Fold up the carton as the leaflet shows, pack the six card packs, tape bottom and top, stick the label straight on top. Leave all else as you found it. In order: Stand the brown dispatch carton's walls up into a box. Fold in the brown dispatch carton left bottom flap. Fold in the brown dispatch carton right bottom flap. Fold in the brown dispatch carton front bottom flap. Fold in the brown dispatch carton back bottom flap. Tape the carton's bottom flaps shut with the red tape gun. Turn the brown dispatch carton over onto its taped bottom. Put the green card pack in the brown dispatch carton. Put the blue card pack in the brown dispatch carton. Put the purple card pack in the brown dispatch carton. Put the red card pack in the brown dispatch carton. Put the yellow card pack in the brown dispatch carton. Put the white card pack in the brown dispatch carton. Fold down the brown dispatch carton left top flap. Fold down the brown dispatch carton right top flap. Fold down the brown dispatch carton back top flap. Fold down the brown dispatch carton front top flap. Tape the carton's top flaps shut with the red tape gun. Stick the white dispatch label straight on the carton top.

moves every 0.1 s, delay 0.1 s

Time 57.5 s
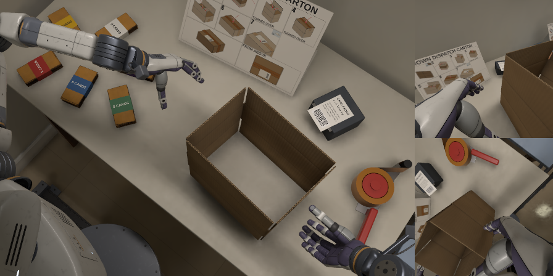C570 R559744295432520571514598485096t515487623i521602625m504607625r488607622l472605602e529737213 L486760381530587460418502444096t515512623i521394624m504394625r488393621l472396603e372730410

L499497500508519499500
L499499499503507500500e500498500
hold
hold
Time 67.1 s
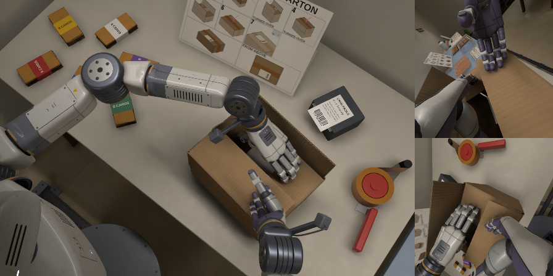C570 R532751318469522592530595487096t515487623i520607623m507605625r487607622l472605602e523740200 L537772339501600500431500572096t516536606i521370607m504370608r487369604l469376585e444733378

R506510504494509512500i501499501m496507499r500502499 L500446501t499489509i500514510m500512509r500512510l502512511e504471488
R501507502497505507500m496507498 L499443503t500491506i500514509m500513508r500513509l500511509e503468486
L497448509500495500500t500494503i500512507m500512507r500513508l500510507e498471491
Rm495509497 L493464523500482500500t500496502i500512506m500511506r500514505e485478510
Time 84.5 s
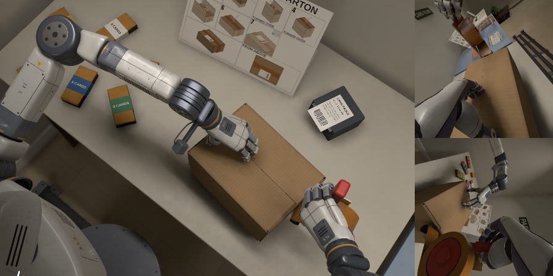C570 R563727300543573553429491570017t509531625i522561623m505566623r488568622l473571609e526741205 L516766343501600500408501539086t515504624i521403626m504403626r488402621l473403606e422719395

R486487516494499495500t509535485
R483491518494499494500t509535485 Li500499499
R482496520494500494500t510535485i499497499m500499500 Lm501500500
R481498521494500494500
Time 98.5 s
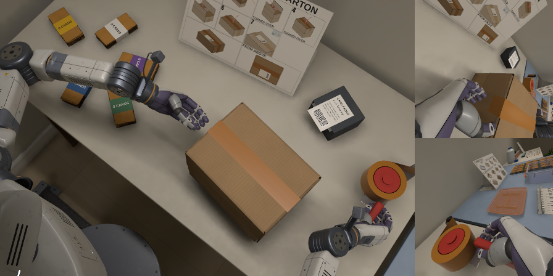C570 R613795309534560572588507453017t514536625i521569625m504568624r488564620l472567609e531740220 L496774365568514428461423449055t515488624i521418625m504418625r488417622l473416609e376769407

hold
R502506498500498498500t504528487 L503506505496499498500
R507523496497494495500 L512520515489499494500
R509537495495493494500 L515526520487498493500
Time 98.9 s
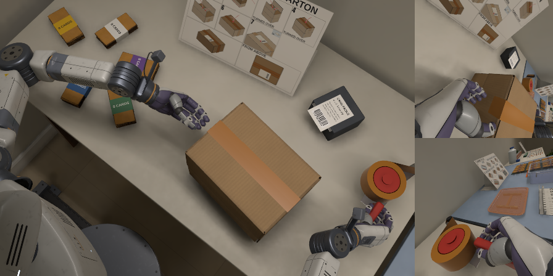C570 R613797308532561573589506455017t514536625i521570625m504568624r488564620l472567609e531740220 L497776366568510428460422452055t515488624i521418625m504418625r488417622l473416609e376770407

R507541497497495496500 L510517514
R502533499 L502504505498499498500
R499521499
R499509499 L498499499
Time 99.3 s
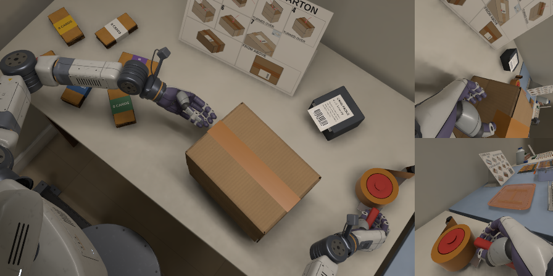C570 R616812307530563572592500461017t515536625i521569625m504568624r488564620l472567609e532749223 L501781371570499428456420459055t515488624i521418625m504418625r488417622l473416609e375775405

R499504500
hold
hold
hold
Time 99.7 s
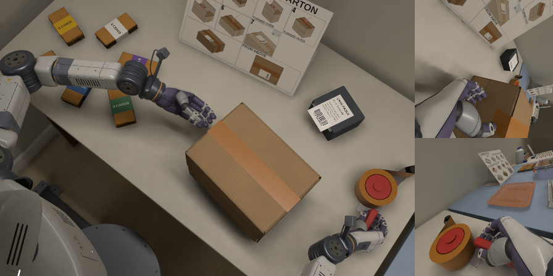C570 R616814307531562572592500461017t515537624i521570625m504568624r488565621l472567609e531751224 L501781371570499428456420459055t515488624i521418625m504418625r488417622l473416609e375776404

hold
hold
L499500501
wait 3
R500500500499500501500t502516494i500491498m500498499r500497499
Rt500502500i500499500m500499500r500499500
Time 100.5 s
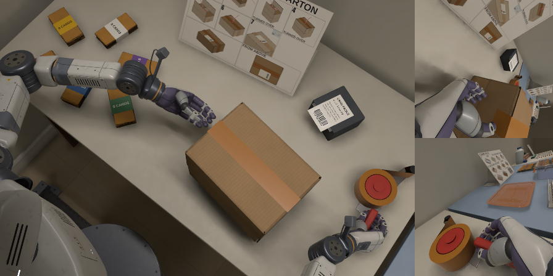C570 R616814307531562572592500461017t515537624i521570625m504568624r488565621l472567609e531751224 L501781371570499428456420459055t515488624i521418625m504418625r488417622l473416609e375776404

Rt500498500i500502500m500502500r500502500l500502500
Rt500497500i500504500m500504500r500504500l500505500
Rt500487499i500509500m500510500r500506500l500509500
Rt500477499i500515500m500513501r500512501l500513500
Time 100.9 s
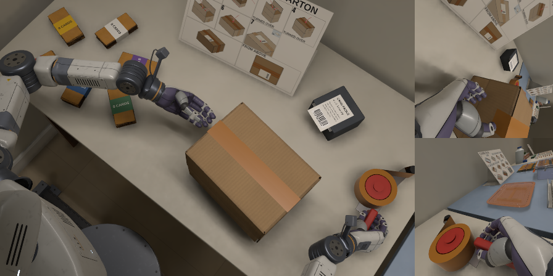C570 R616814307530563571592500461022t514534625i521572625m504570624r488567621l472569609e532750224 L501781371570499428456420459055t515488624i521418625m504418625r488417622l473416609e375776404

Rt500482500i500509500m500508501r500511501
Rt500491500i500501500m500501500
Ri500495500
hold
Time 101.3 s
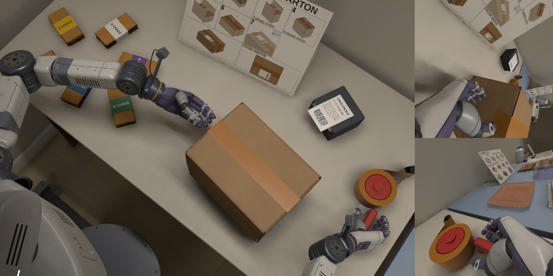C570 R616814307530563572592500461053t514514625i521583625m504581625r488579622l472581609e532750224 L501781371570499428456420459055t515488624i521418625m504418625r488417622l473416609e375776404

R498491497
R493471490
R488462485501498502500t501498500i500502500m500502500r500503500l500503500e496473472
R485471485502494507500e494473474 L499499499e500499500
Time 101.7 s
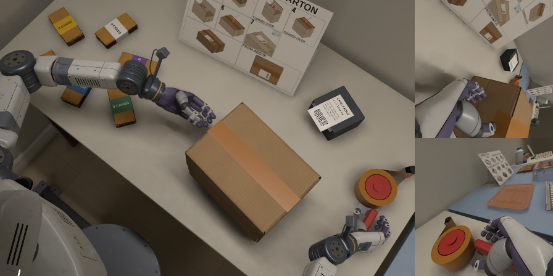C570 R614809306530563571592500461051t514514625i521579625m504579625r488580622l472582609e531748221 L501781371570499428456420459055t515488624i521418625m504418625r488417622l473416609e375776404

R483484488503489511500
R483490490503488513500t500499500
R484489490503488513500
R485490490503490511500e494479489
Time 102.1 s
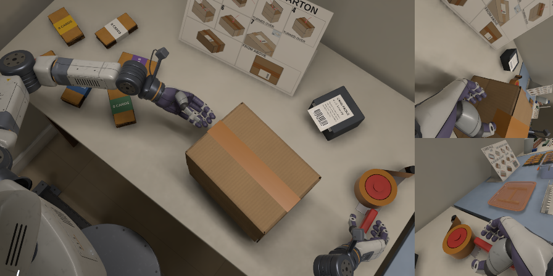C570 R607800301513563577595514472054t515512625i521581625m504581625r487582622l472584609e528737211 L501781371570499428456420459055t515488624i521418625m504418625r488417622l473416609e375775405

R485491490503491510500e494492486
R485494492502491510500e494506483
R485493492503490510500
R484493492503489510500
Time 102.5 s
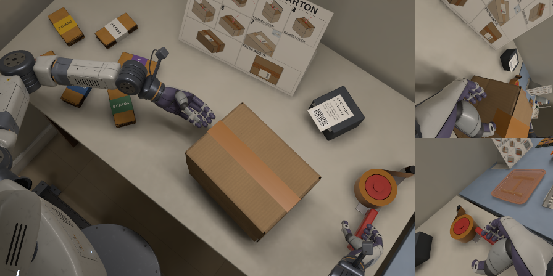C570 R600796297493560580595530486055t515512625i521581625m504581625r488582622l472585609e526733206 L501781371570499428456420459055t515488624i521418625m504418625r488417622l473416609e375775405

R476490487504485516500
R465486482506479522500
R460483484509476525500
R461483490511476525500
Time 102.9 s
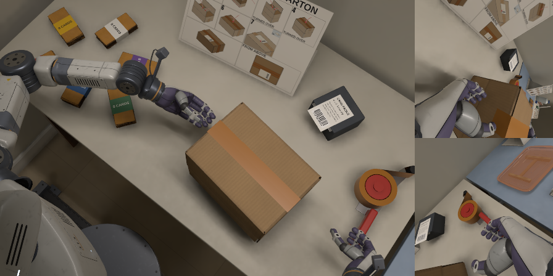C570 R588792292464549579586550508055t515512625i521581625m504581625r487582622l472585609e523739198 L501781371570499428456420459055t515488624i521418625m504418625r488417622l473416609e375775405

R465487501520485518500
R469491510530497510500
R479495510527504504500
R488498507518504502500
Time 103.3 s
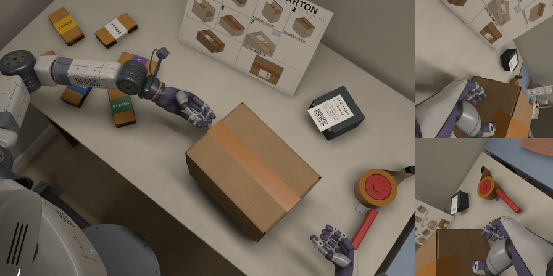C570 R572784292439514578567561542055t515512625i521581625m504581625r488582622l472585609e521745195 L501781371570499428456420459055t515488624i521418625m504418625r488417622l473416609e375775405

R493500507511503502500
R494501508509502502500
R494500508509502502500
R493499507510502501500
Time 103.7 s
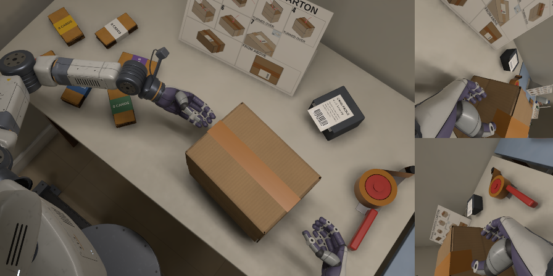C570 R569783295442496582568553551055t515512625i521581625m504581625r488582622l472585609e519748192 L501781371570499428456420459055t515488624i521418625m504418625r488417622l473416609e375775405

R493499507509502501500
R494499507509502501500e497517499
R496499505506502501500e496515497
R499501501503501501500e498510499
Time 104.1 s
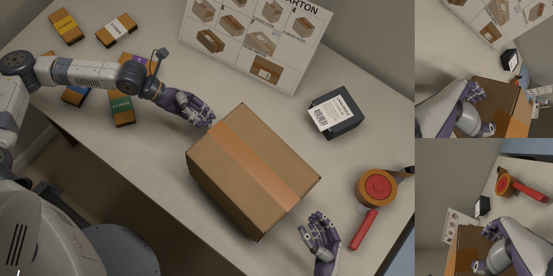C570 R566782299445485582569546556055t515512625i521581625m504581625r488582622l472585609e518753192 L501781371570499428456420459055t515488624i521418625m504418625r488417622l473416609e375775405

Re500501500
hold
hold
hold
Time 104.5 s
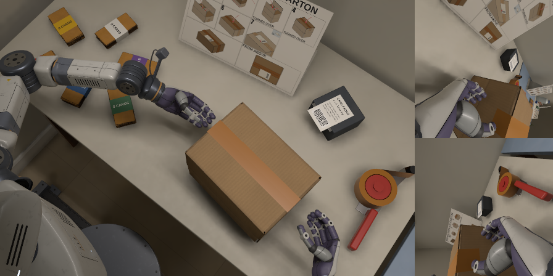C570 R566782299445482582569545556055t515512625i521581625m504581625r488582622l472585609e518755192 L501781371570499428456420459055t515488624i521418625m504418625r488417622l473416609e375776405

hold
R500500499
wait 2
R485501510 L508504488
R472502519e495508495 L514506478
R475501518499501501500e496507496 L514504478499501501500
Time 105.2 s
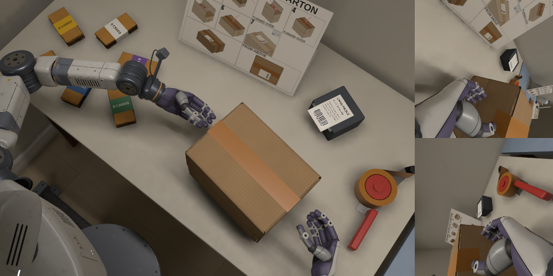C570 R564782300445482582570545556055t515512625i521581625m504581625r488582622l472585609e518755192 L502782369570499428457420459055t515488624i521418625m504418625r488417622l473416609e376776404

R487497511497501503500 L509498488497500503500
R494486506490499510500 L504488496491500510500
R493476507484498517500 L501478497484500517500
R493474507480499521500 L498476496480500522500
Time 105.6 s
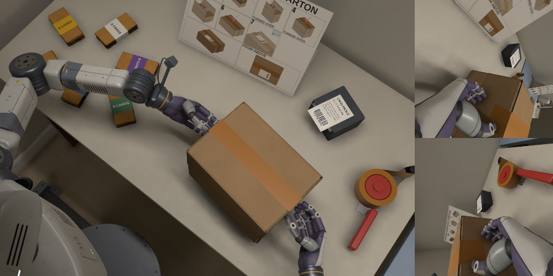C570 R558780305447483583566553553054t515513624i521581625m504581625r488582622l472585609e517754190 L505781364570499428462415464055t515488624i521418625m504418625r488417622l473416609e382777404

R493481508478499522500 L496482496479499523500m499500501
R493489509476498523500 L496490496478499524500
R493498510475498524500t499498500 L495498497477499524500
R493506511475498524500 L494505497476499524500e512495500
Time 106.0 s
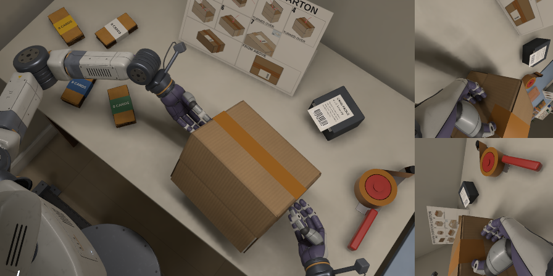C570 R557773306449492586543584534053t516513624i521581625m504581625r488583621l472585609e519747192 L503774365571500430492401492055t515488624i521418625m504418625r488417622l473416609e388771406

R492512511476498523500t499497500 L493512497476499524500e510498499
R492518510475498523500 L494518496476499524500
R492525509475498523500 L494525496476499523500
R493532509475498523500e515499540 L495532496475499523500
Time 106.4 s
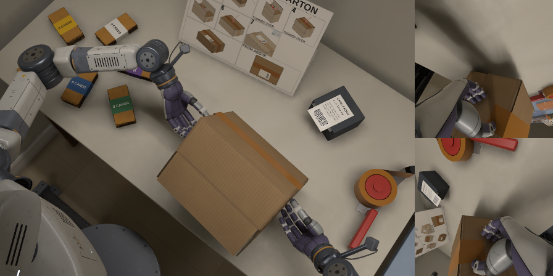C570 R555778309448503586510599503054t516512624i521581625m504581625r488582621l472585609e525744202 L499779366572502431527407525055t515488624i521418625m504418625r488417622l473416609e391771405

R493537508475498523500e515502546 L497537496475499523500
R494536507479498518500t498497501 L499536496480500519500t500501501
R495533505485499513500m500501501 L500532495486500513500
R495521504492499507500 L501520495492500507500m500499501
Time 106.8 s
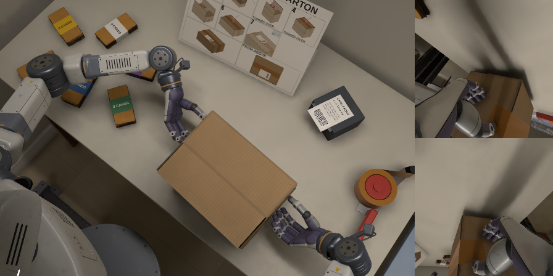C570 R554792311444513582478593471055t516512624i521581625m504581625r488582621l472585609e531745218 L497793366573503432552433552055t515488624i521418625m504418625r488417622l473416609e394777402

hold
Rt498497499 Lt499501500m501498501
Rt499503499i500498500m499500500 L503500495500501500500t500497499i500502500m501499500
Rt500508499i500496500m500499500 Lt500492499i500504500m501500500
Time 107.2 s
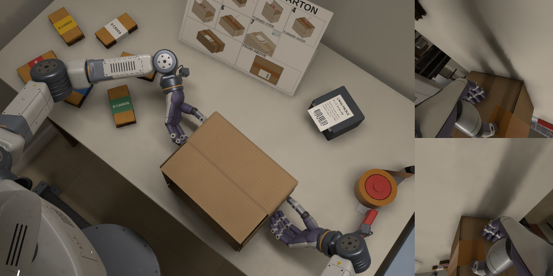C570 R554798310443514581472589465056t516510625i521581625m504581625r488582622l472585609e531748222 L496798366573503432556440557056t515490625i521418625m503420625r488417622l473416609e395780400

R500500501500499499500t500511500i500495500m500498500 L499500500501501499500t500489499i500505500m500501500
R505499496501499498500t499507500i500498500m500498500 L494499505503501498500t500491500i500503500m500501501
R507500494508500491500t499498500i500503500m499500500r500499500l500499500 L492499507509500492500t499502500i500498500m500499501r500502500l500501500
R506499494517500484500t499493500i500505500m500502500r500499500l500500501 L494499505517500484500t499507500i500495500m500497500r500501500l500500501
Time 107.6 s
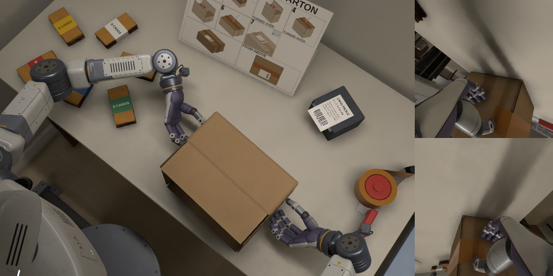C570 R554798310443514581473590465045t516518624i521577625m504580625r488583622l472585609e531748222 L496799366572503431556439556045t516482624i521423626m504421625r488417622l473416609e394780401

R502499495520500481500m500502500r500500499l500500501 L497499502520500481500i500496500l500499500
R501499497513500488500r500501500l500500499 L499498501513500488500t500503500r500499500
Rt500499500r500501500l500500499
hold
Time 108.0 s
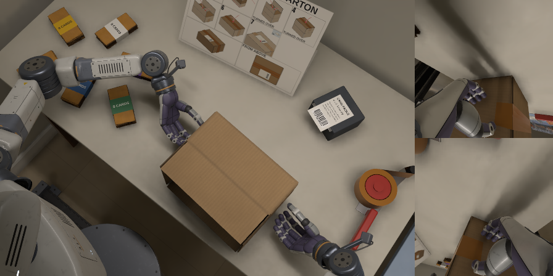C570 R556797308445508583494599487055t515512624i521582625m504582625r488582621l473584610e528749212 L494798367573502432540417540055t515488624i521419626m504418625r488418622l473415609e387779402

Ll500501500
hold
hold
R500500499506500495500 L500500500506500495500
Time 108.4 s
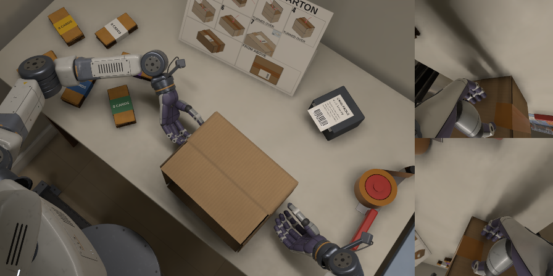C570 R556797308445508583495599487055t515512624i521582625m504582625r488583621l472585609e528749212 L494798368573503432540417540055t515488624i521419626m504418625r488418622l473416609e387779402

R501499499513500488500 L500500501513500488500
R501499497518500482500 L499499500518499483500
R499499497522500479500 L498498499522499480500
R498499498524500479500 L498498499524500478500
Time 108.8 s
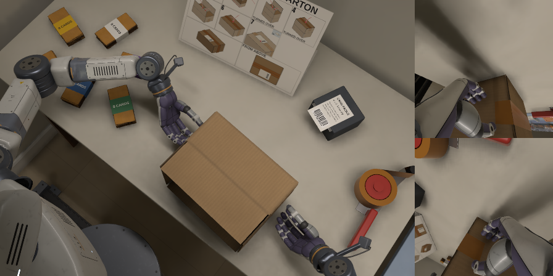C570 R556797308446504584510599502055t515512624i521582625m504582625r488583621l472585609e526751206 L494798368574502432526407526055t515488624i521419626m504418625r488418622l472416609e383779403

R498500498524501479500 L499498499524500478500
R497500498524501478500 L499498497523500478500
R496500497524501478500 L498499496523500479500
R495500498524500478500 L499499495524500479500
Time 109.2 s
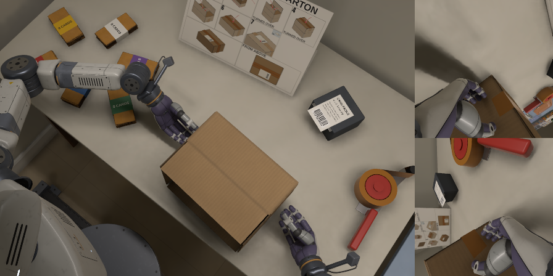C570 R555796307445493583541585535055t515512624i521582625m504582625r488583621l472585609e521756196 L494797367574500433494400492055t515488624i521419626m504418625r488418622l472416609e374779403

R495501499523500478500 L500499495524500478500
R495501501519500482500 L501499494519500482500
R494500502515500487500e491524498 L502500494514500487500e494505496
R493499503509500493500e492522499 L504499494507499493500e501504498
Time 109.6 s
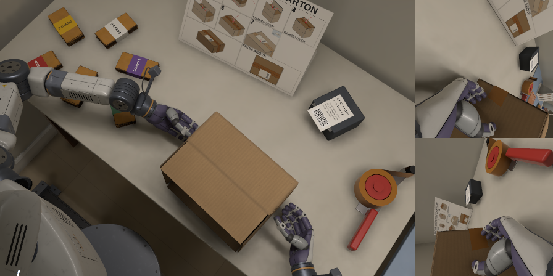C570 R553796307441485580563554556055t515512624i521582625m504582625r488583621l472585609e517764194 L493797365574499432464415462055t515488624i521419626m504418625r488418622l472416609e368782401

R492501505e494514499 L506500493503499497500
R494500504 L505501495
R495500504500500500500
hold
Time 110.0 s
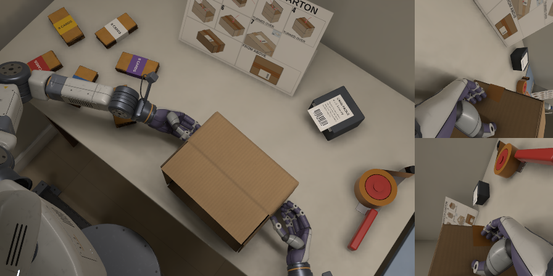C570 R551796307441482578566545560055t515512624i521582625m504582625r488583621l472585609e514770193 L495796363574498433459420456055t515489624i521419626m504418625r488418622l472416609e368783400

L502500496
R495499504 L502499496499500501500
R495490505492499507500 L502491496491500508500t499499501m500500501
R495479507482499517500t499500501 L501481497482499517500
R495476508476499522500 L500478496476499522500
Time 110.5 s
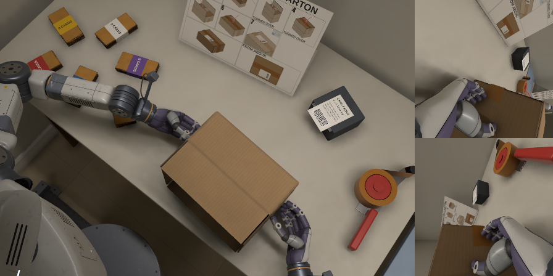C570 R551795308441483579564550559055t515512624i521582625m504582625r488583621l472585609e515768193 L495795363574498433462416460056t515489624i521419626m504418625r488418622l472416609e368782401

R494481508474498523500r500499500 L498483495474499524500t500499500
R494490508473498523500 L497491494474498524500
R495497510472498523500 L497497494474498524500
R495504511472497522500 L496503495473498523500
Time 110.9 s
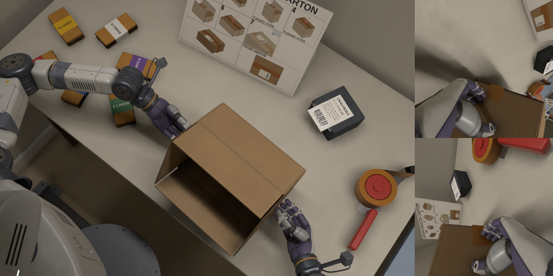C570 R551788309443492582540584537055t515512625i521582625m504582625r488583621l472585609e519756195 L493789364576500435493401492055t515488625i521419626m504418626r488418622l472416609e374777404

R494509511472496522500 L496508495473498523500
R494514511472497522500 L496514495473498522500
R495518511472497521500m500500501e516496543 L497518495473498522500m500501500
R495524510472497521500e514499547 L499523495472499522500
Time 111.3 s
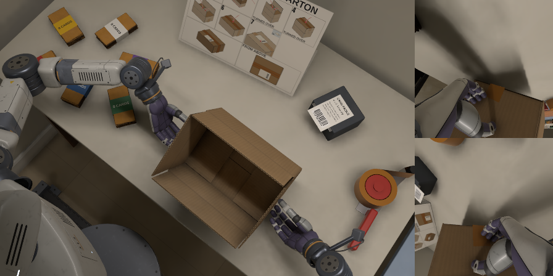C570 R550791312441503580508600502055t515512625i521582625m504582625r488582621l472585609e526754207 L490793363579502438525408529055t515488625i521419626m504417625r488418622l472416609e377779403

R496527509472498520500e511502549 L500526496472499521500
R496527508478499516500t498499500e507506542 L501526497478500516500m500501500
R497523506486499510500t498499499e503506530 L501522498486500510500
R502513499493499505500 L496511500494501505500
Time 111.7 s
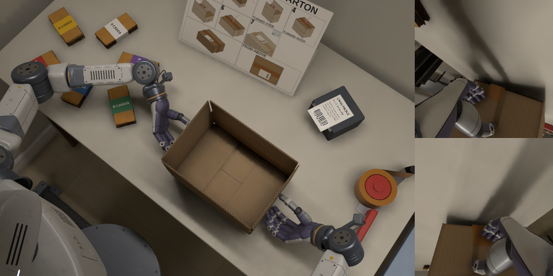C570 R550802314436513576480592467055t516512625i521582625m504582625r488582621l472585609e531755225 L488804364579503439548435559055t515488625i521419626m504418625r488418622l472416609e381784400

R509502493 L490501505
R511497492 L490496507
Rt501500500m500500499
L499499501499500500500
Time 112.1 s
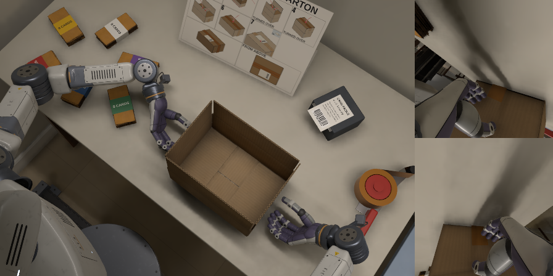C570 R553805312435514575476589462056t514511624i521582625m504582626r488582621l472585609e532756230 L485806365579504438551440562054t515488625i521419626m504419625r488418622l472416609e380785400

hold
R500498499t500497500i500504500m500504500r500504500l500503500 L500500500500500500500t500504500i500496500m500496500r500497500l500496500
R502482493503497496500t500485500i500515500m500515500r500516500l500510498 L497497502505500499500t500516500i500484500m500484500r500485500l500490498
R506461486507493491500t501479500i500523499m500522500r500521500l500516495 L493492505511501498500l501490498
